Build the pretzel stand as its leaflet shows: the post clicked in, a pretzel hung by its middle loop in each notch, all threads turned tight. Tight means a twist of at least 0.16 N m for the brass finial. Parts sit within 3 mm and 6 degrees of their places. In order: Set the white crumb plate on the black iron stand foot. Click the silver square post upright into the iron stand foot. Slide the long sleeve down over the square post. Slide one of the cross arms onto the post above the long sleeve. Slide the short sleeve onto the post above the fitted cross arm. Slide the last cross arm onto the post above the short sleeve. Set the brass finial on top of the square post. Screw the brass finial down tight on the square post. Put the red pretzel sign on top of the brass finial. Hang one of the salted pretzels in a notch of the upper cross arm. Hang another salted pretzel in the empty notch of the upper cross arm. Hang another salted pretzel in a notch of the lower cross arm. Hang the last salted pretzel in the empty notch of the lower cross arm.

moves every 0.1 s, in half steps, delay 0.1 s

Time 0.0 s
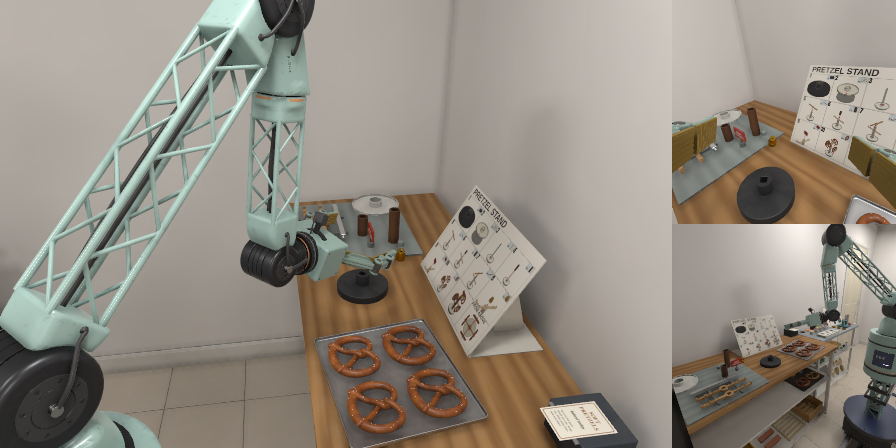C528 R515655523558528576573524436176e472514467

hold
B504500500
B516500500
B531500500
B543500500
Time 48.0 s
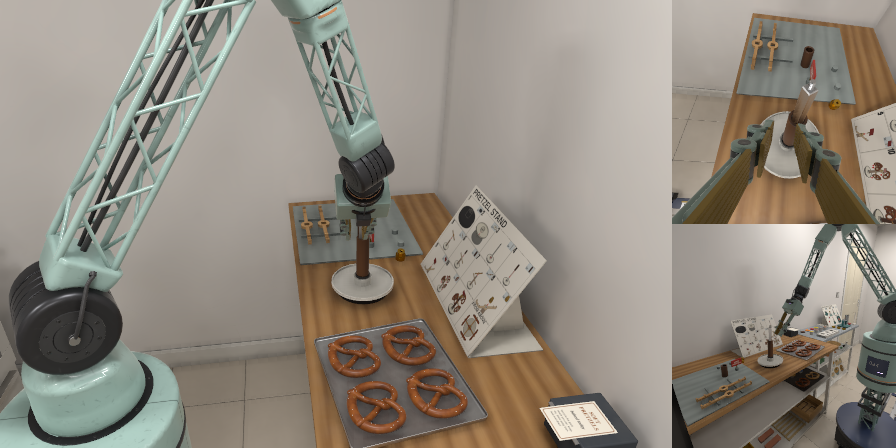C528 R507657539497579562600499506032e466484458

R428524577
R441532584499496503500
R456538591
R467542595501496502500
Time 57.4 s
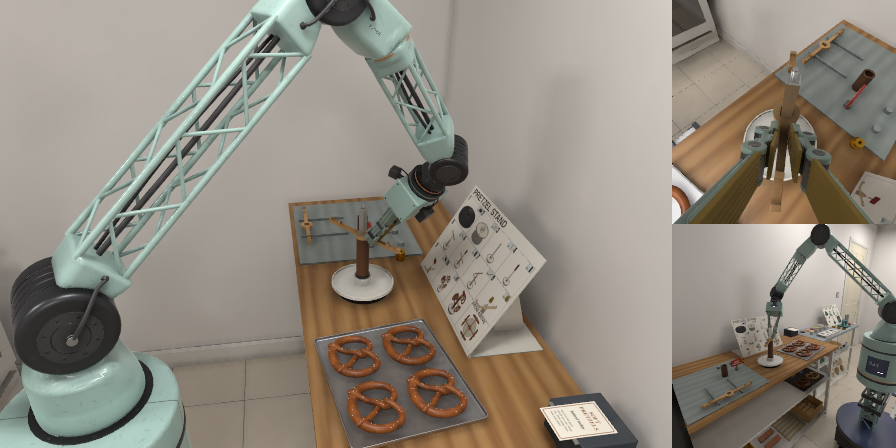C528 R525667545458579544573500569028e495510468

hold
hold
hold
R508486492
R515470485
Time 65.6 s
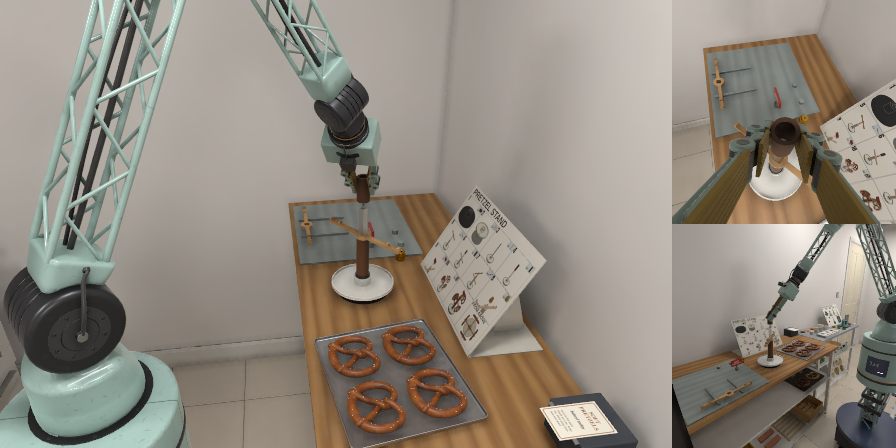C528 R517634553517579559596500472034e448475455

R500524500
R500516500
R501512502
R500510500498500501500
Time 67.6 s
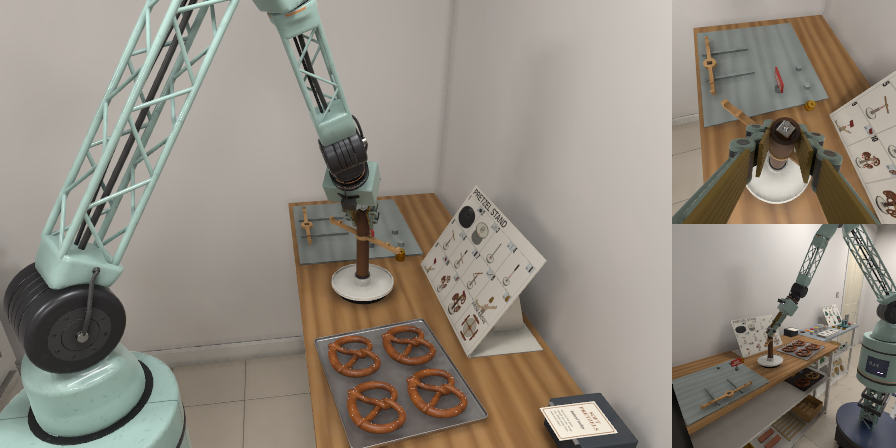C528 R517658553517579559596500472037e462487468

hold
hold
hold
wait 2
R498486490
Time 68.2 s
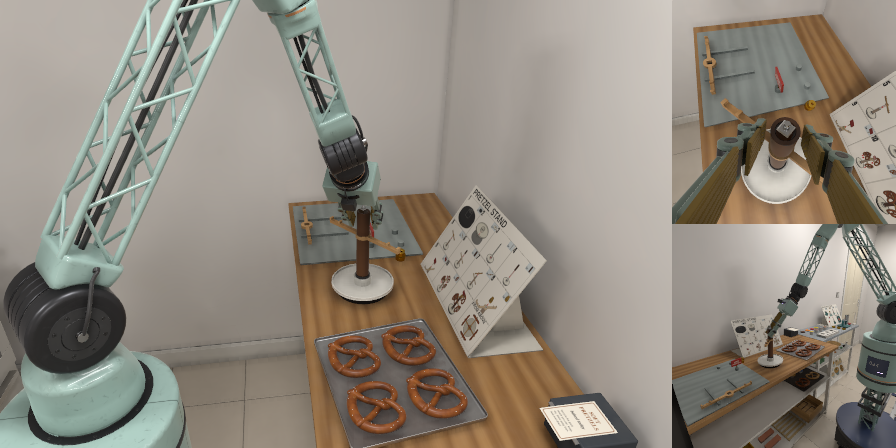C528 R517659553517579558596500472055e462487468

R493472479
R490456467
R483454466500500500478
R457458475500496500500
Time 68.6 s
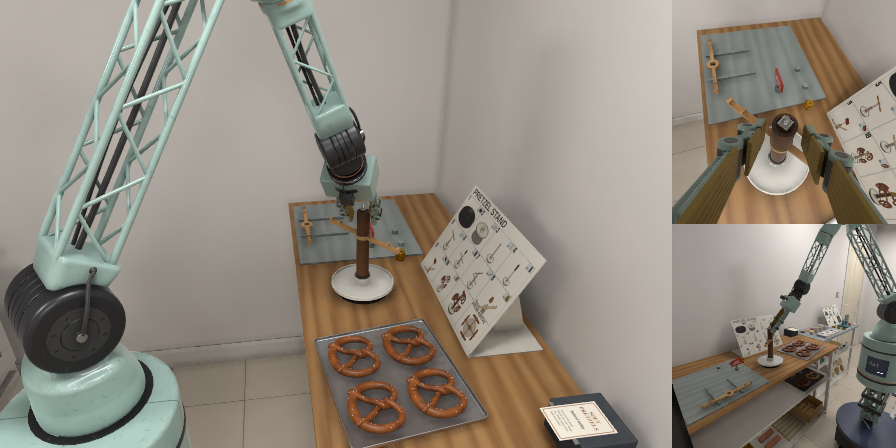C528 R515650547517579559596500471053e456481460

R429470491498492501500
R412496518498490501500
R406516540499490503500
R411530562499488503500
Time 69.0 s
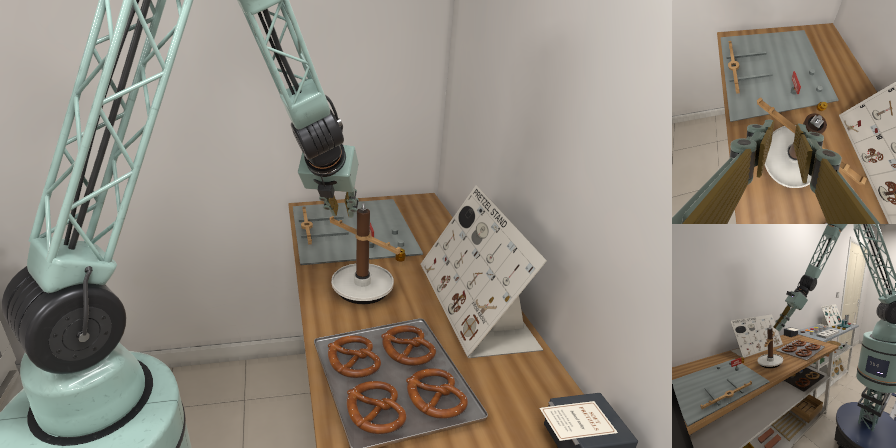C528 R498648550514579559597500477032e446477460

R421534569499486503500
R434540579501486502500
R445544585501486502500
R454546591501486502500
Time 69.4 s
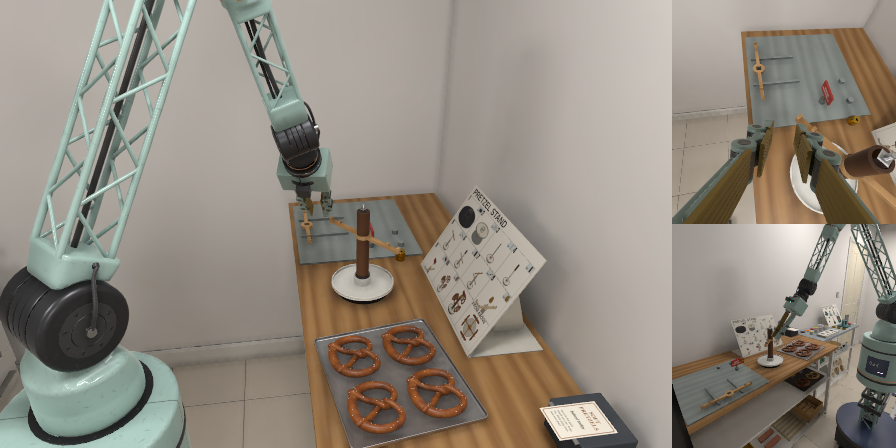C528 R483656567509580559599499486032e444482475

R464548594503486501500
R473550594503484501500
R480550596503484501500
R489552596503486501500
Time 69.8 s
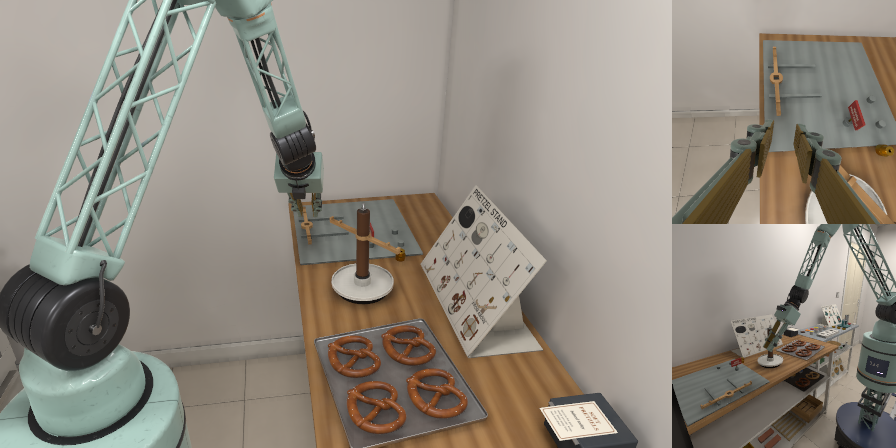C528 R477667587502581559600500497032e447493492

R493554595503488501500
R497556595504488500500
R499558594504488500500
R501560589504490498500
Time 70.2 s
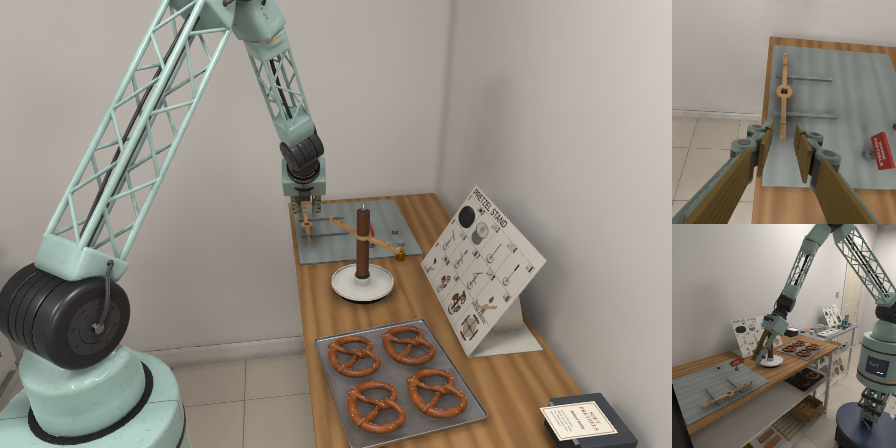C528 R476679607496581559600500506032e451507508

R502562580504490498500
R496558567504492500500
R496554552504494500500
R496532530
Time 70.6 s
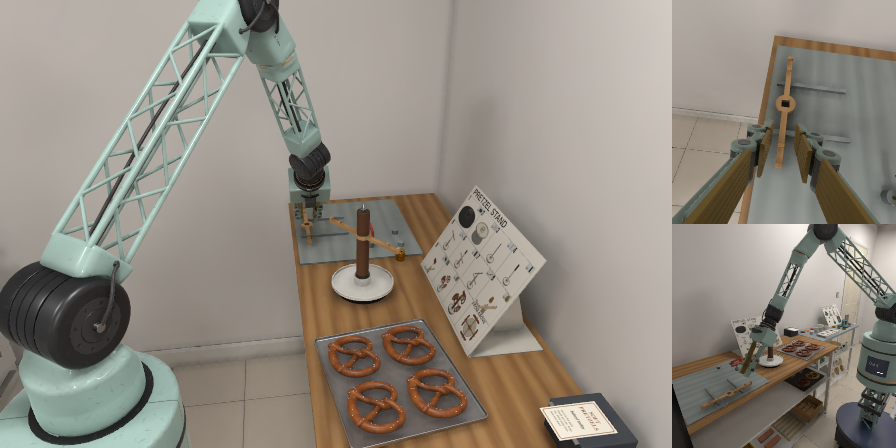C528 R475692621492581559599500513032e454521520

hold
hold
hold
R501502502500500500500
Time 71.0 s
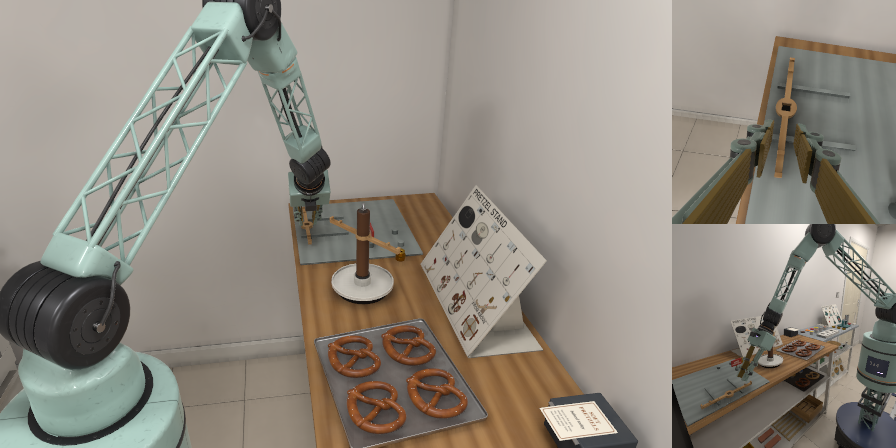C528 R475693623493580560599500513032e454522521

R500500500
R499512509
R499532522
R496546532
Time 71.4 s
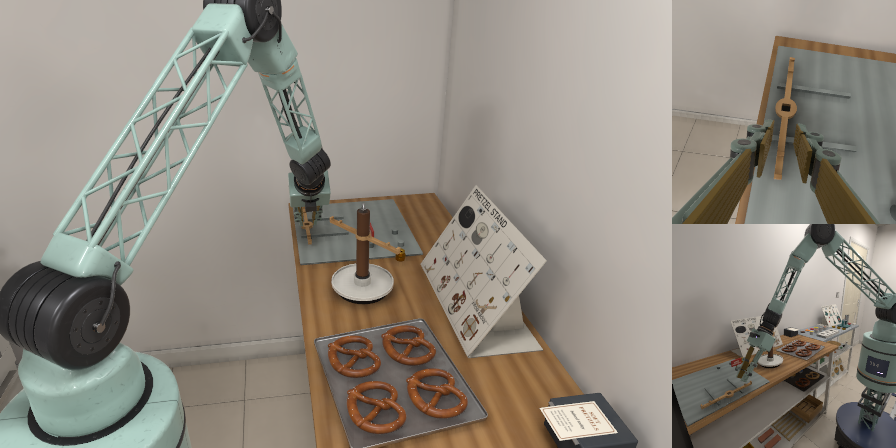C528 R475696625492580559599500513033e454525523

R496544532
R495534528
R497532528
R497524519
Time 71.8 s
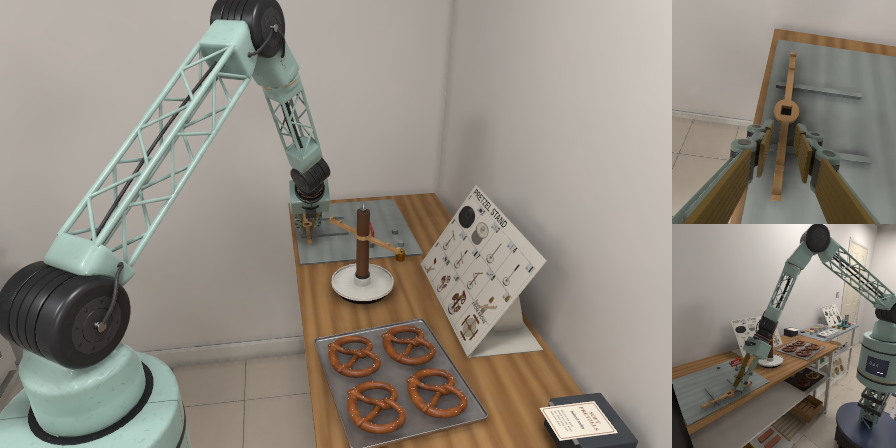C528 R474704631492580559599500513032e455534529

hold
hold
hold
R501500502500500500468
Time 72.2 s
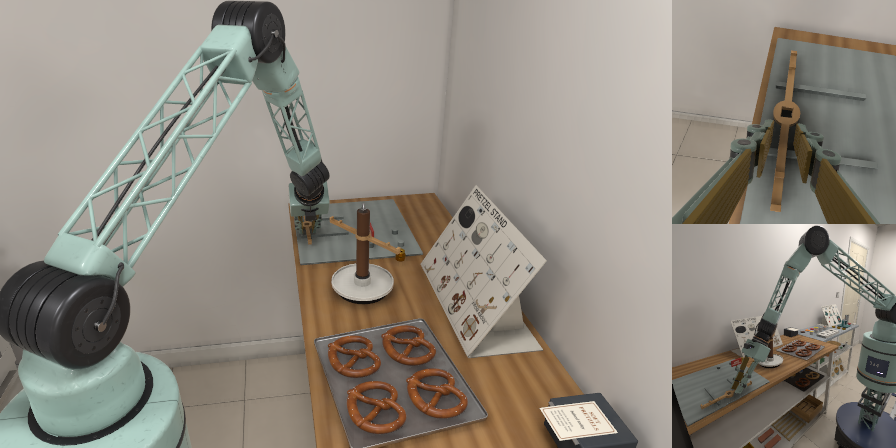C528 R474706632492580560599500513032e455535530

R500500500
hold
hold
hold
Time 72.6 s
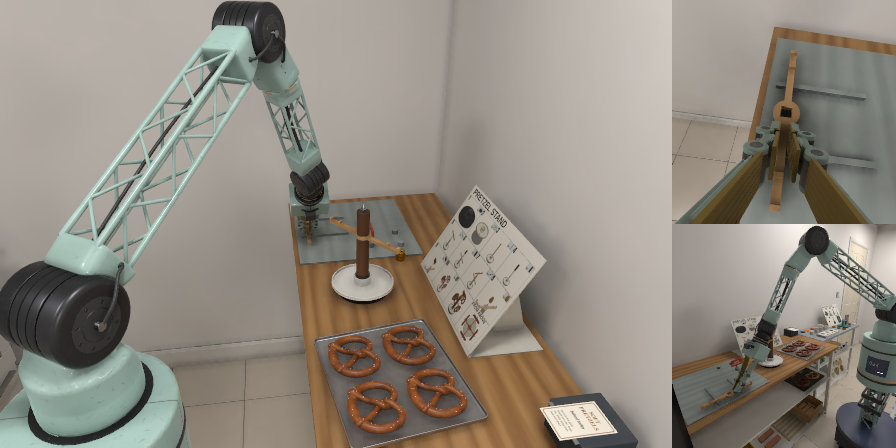C528 R474706632492580560599500513011e455535530

hold
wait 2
R500484500
R500468500
R501452497500502500500
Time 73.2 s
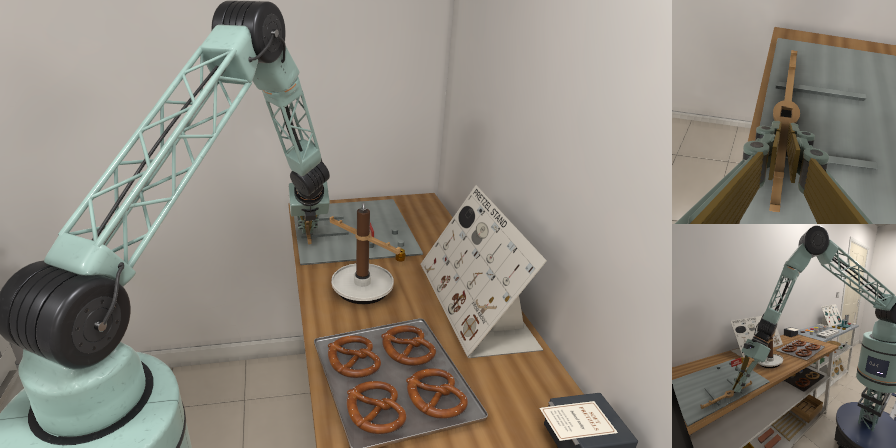C528 R474704632492580560599500513011e454533529

R500446496498504501500
R503438477494508502500
R508432457493514503500
R510430441492518506500
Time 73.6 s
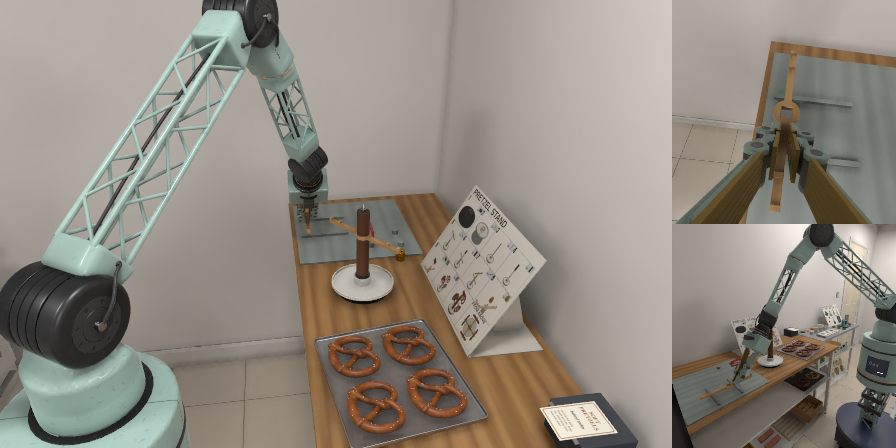C528 R475691629495581559600501508011e450521521

R509434431491522508500
R511438425489524509500
R511440424489524509500
R511444424487522510500
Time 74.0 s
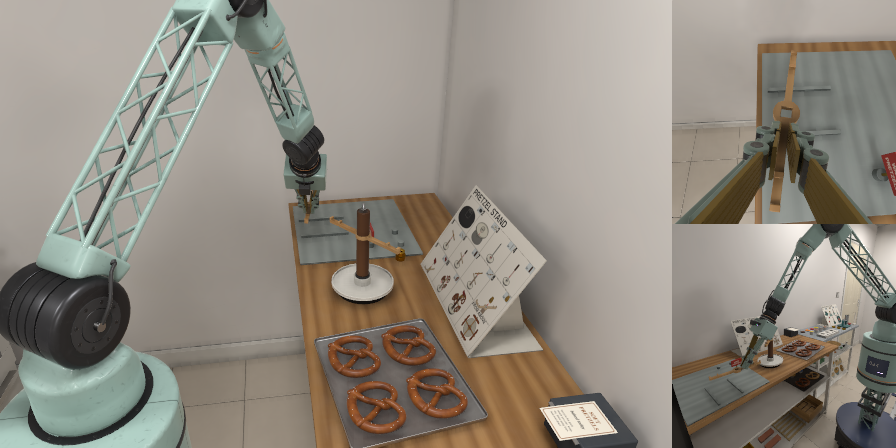C528 R477676614500583555599507490011e447505508

R512446421487522510500
R512448423489522509500
R511448424491522508500
R510446422491520508500
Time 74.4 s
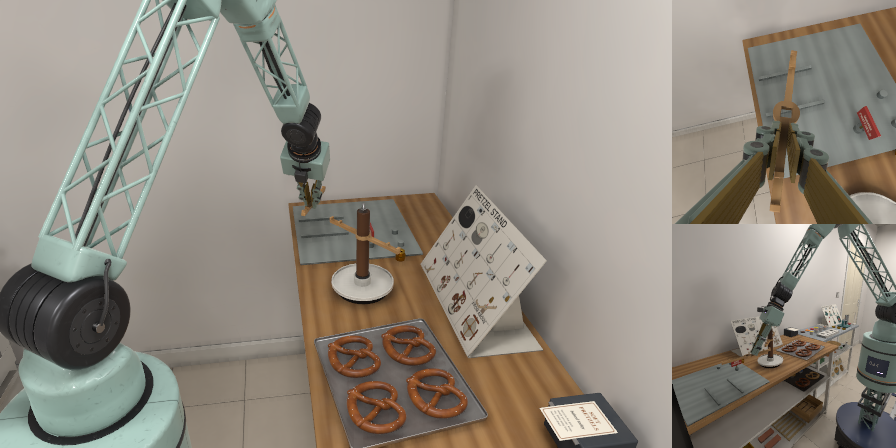C528 R480663598503587550596512473011e443493494

R511448424491518508500
R506470449492512506500
hold
R500506500
